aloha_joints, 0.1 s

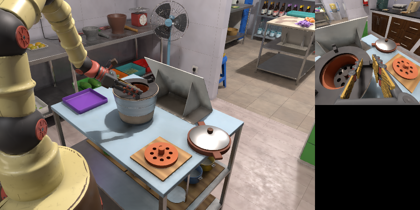R joints -61 10 48 90 -82 55 -38, 500 384 1017, 81 -21 -55, -26 -97 0, 33. Torso joints 267. Base. Camera 126 -585 1569, 39 76 -52, 90 -44 1
[-1.064, 0.166, 0.845, 1.579, -1.436, 0.957, -0.663, 0.25, 0.267, 0.000, 0.000, 0.000]

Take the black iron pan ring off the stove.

[-1.067, 0.175, 0.827, 1.577, -1.409, 0.972, -0.704, 0.00, 0.267, 0.000, 0.000, 0.000]
